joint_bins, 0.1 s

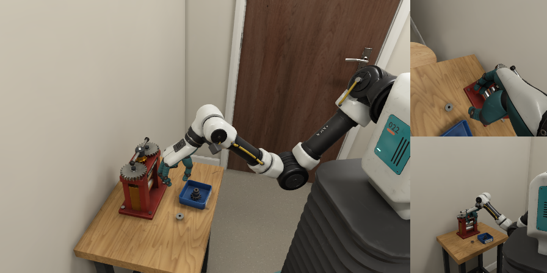R joints 27 3 106 8 -94 -7, 541 -228 178, 0 -1 -100, 99 16 0, 36, tips 15 21 124, 24 72 125, 6 72 125, -10 40 66, -22 39 59. Torso joints 344. Base. Camera 580 413 789, -15 -81 -57, -99 16 4

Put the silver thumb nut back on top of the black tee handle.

123 130 121 137 138 116 94 128 128 128 128 128 128 128 128 128 128 128 128 128 128 128 128 128 128 128
